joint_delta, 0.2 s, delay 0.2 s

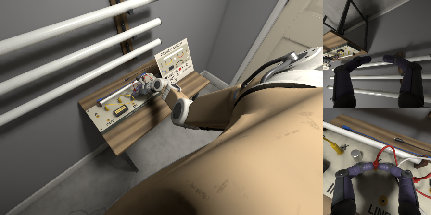R joints 30 -6 48 49 -29 -39 42, 584 -297 807, 75 27 -61, 37 -93 4, 6, tips 0 -15 131, 0 8 131. L joints 12 97 -37 139 -26 -22 5, 344 350 1010, 58 -27 -77, 42 91 0, 24, tips 0 21 130, 0 -20 130. Torso joints 587. Base. Head -42 56. Camera 68 -45 1445, 41 -38 -83, -67 -74 0

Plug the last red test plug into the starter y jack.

R497497500505498501500518t500494500i500513500 L499506495502509501498499t500500500i500500501 B500500500 E500500
